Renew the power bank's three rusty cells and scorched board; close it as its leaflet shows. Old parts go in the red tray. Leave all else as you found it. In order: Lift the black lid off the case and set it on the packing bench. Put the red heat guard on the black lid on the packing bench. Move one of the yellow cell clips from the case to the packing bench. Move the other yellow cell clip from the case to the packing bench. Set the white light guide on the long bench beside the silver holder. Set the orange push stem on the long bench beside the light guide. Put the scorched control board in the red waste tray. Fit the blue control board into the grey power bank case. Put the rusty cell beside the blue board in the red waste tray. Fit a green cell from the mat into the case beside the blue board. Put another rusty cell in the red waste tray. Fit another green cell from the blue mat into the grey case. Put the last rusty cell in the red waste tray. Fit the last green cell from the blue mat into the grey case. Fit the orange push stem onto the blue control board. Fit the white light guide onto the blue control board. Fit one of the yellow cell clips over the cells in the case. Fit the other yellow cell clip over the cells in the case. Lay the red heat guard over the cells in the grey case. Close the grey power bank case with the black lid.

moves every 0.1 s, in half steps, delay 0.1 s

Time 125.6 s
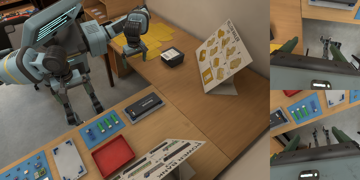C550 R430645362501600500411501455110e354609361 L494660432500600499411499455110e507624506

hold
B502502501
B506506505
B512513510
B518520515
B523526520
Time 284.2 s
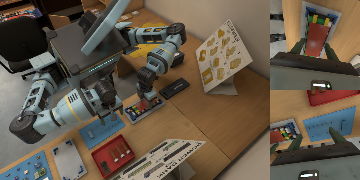C550 R466684357500600500417501444092e397639324 L509694387499600500557500418070e552626450

hold
hold
L504490501
L511478507
L529474520
L551478535500500500522e522490558
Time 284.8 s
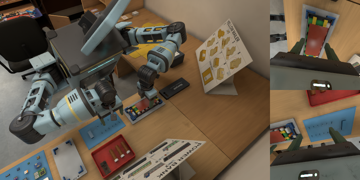C550 R466684357501600500417501444092e397639324 L510691388500600500557500418070e552625451

L573486551
L587492559
L591498560
L591504562500498500500e520516592
L591510562
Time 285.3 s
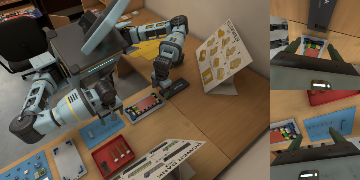C550 R466684357501600500417501444092e397639324 L531688402499600499557500418092e560627471

L587514561
L578522554502500500500
L566528544
L542530527
L520526513
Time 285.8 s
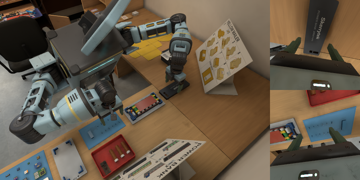C550 R466684357501600500417501444092e397640324 L552694417499600499558500418092e562634492

L507514505
hold
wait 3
L498500498
hold
hold
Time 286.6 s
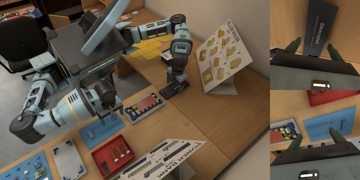C550 R466684357500600500417501444092e397640324 L553696418499600500558500418092e563636494

hold
L500510500
L498520500
L498526500e500500500
L500524500e500498500
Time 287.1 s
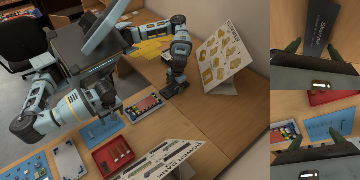C550 R466684357500600500417501444092e397640324 L553699418499600500558500418092e563637494

L500514500e502506498
Le502506498
hold
hold
L500498500500500500470
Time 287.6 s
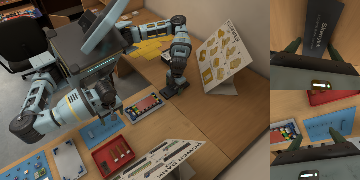C550 R466685357500600500417501444092e397639324 L553702418499600500558500418092e563637493

hold
hold
hold
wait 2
L500490498
L496478497
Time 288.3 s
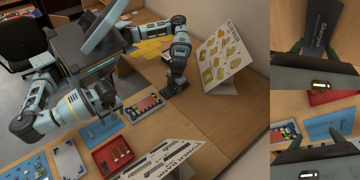C550 R466684357500600500417501444092e397639324 L553701418499600500558500418073e563637493

L480462487
L462452473
L442454459e493464448
L427460449
L418470444
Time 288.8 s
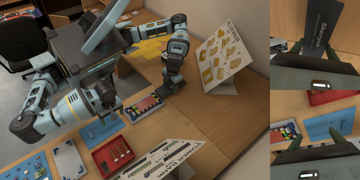C550 R466685357500600500417501444092e397639324 L543691411500600500558500418073e562632487

L416476443
L413484441e479470418
L415488441498502500500
L413492441
L416498443
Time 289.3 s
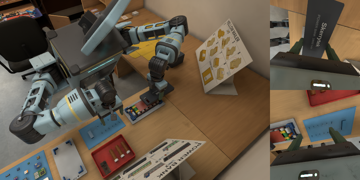C550 R466684357500600500417501444092e397639324 L521686395500600500557500418073e557624465

L424506448e463490422
L436512456e467494436
L458516471e478500459
L480518487
L494512497
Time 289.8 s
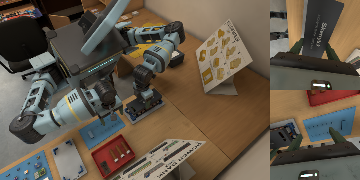C550 R466685357500600500417501444092e397639324 L504688384500600500557500418073e549622446

hold
L500500500
hold
L502502500
L500510500
L500518500
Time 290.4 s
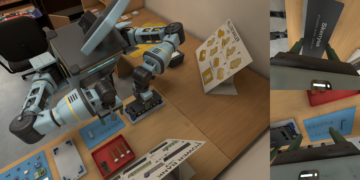C550 R466684357500600500417501444092e397639324 L504690384499600500557500418073e548623445

L500524500502500500500
L500526500
L500526500
L500524500
L500524500
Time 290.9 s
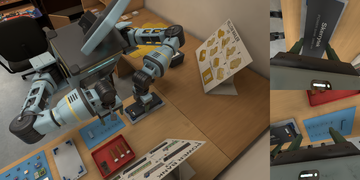C550 R466684357501600500417501444092e397639324 L504695384500600500557501418073e549626444

L500530500
L500530500
L500528500
L500514500
L500498500
L500496500
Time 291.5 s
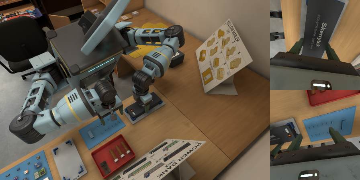C550 R466685357500600500417501444092e397640324 L504695384500600501557501418073e549626444

hold
L500496500
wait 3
L500498500
L500500500500500500519
hold
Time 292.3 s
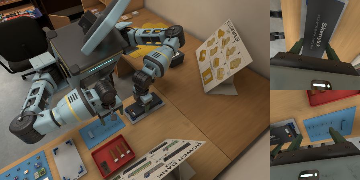C550 R466684357500600500417501444092e397639324 L504695384499600500557501418073e549626444

hold
L500502500
hold
hold
hold
L500488500
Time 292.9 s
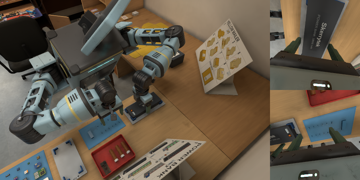C550 R466684357500600500417501444092e397639324 L504695384499600500557501418092e549627444

L502474502
L512456513e503474522
L522448527e509468539
L541446549
L556456569
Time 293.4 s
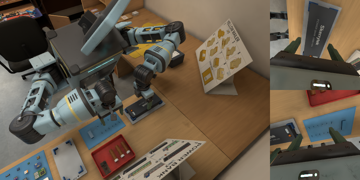C550 R466684357501600500417501444092e397639324 L506687386499600500557501418092e550622449

L565466580
L568476584
L565484580e526510603
L556494569e518514588
L539502549e510514561
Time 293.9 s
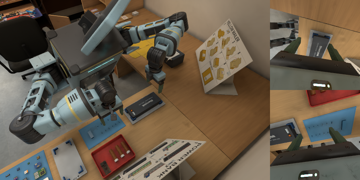C550 R466684357501600500417501444092e397639324 L522678407499600500557500418092e559622475

L524506527e507512535
L512506511e504508516
Le501500504
hold
hold
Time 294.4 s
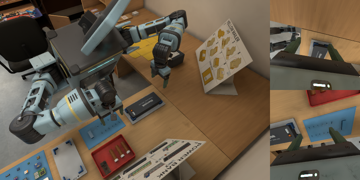C550 R466685357500600500417501444092e397640324 L528679414499600500557501418092e560625484

hold
hold
L500500500
hold
hold
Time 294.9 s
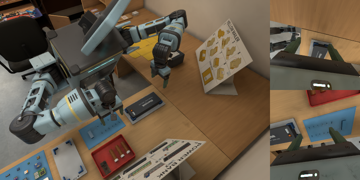C550 R466684357500600500417501444092e397640324 L528679414499600500557501418092e560625484

hold
hold
hold
hold
hold
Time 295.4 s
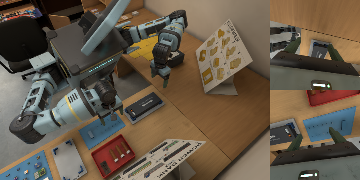C550 R466684357500600500417501444092e397640324 L528679414499600500557501418092e560625484

done
